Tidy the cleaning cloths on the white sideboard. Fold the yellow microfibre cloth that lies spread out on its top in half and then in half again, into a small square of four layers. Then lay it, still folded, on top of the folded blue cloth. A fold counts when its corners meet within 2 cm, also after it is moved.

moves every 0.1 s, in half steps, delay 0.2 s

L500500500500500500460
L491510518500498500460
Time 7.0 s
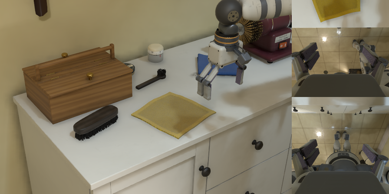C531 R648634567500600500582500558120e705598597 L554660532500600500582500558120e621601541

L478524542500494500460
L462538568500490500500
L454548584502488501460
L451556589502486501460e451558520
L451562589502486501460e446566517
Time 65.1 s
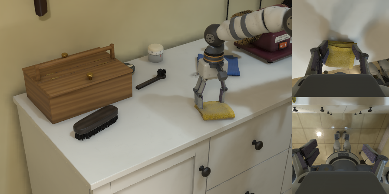C531 R648634567500600500582500558120e705597597 L553695577500600500595500530070e603612539

L524464492493500521500
L539476486491500529500
L543492482489500533500
L528502485493500521500
L510500494496500507500
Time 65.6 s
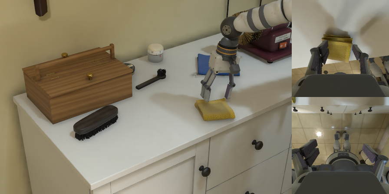C531 R648634567500600500582500558120e705597597 L559689575484599495594517530070e615604541

hold
hold
L502508501500500500490
L501516503
L497524501
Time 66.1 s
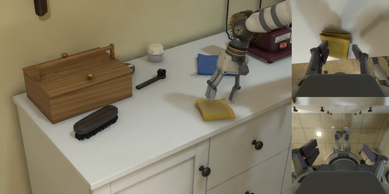C531 R648634567500600500582500558120e705597597 L562689574478597493593524529070e624602543

L496526500
L496524498
L498518499
L498514499
L500512500
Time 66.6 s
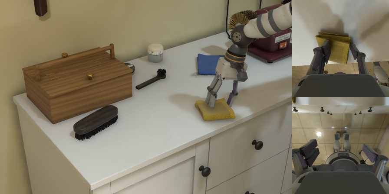C531 R648634567500600500582500558120e705597597 L561695574478597493593524529060e622605544

hold
hold
hold
hold
L496508498498500504490
L496508498497500505490
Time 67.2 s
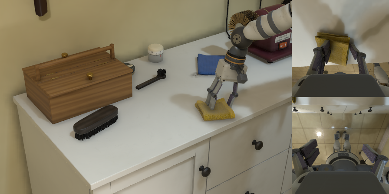C531 R648634567500600500582500558120e705597597 L561696574478597493593523529060e622605545

L496508498497500505490
L496506498
L490484497500500500500
L487464495501500498490
L490466497501500498490
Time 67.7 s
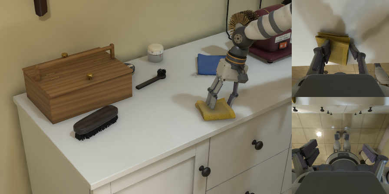C531 R648634567500600500582500558120e705597597 L561695574476597492592525529053e623605545

L498484499500500500490
L499498502500500500460
L499502502500500500460
L500500500500500500460
L500500500499500502479
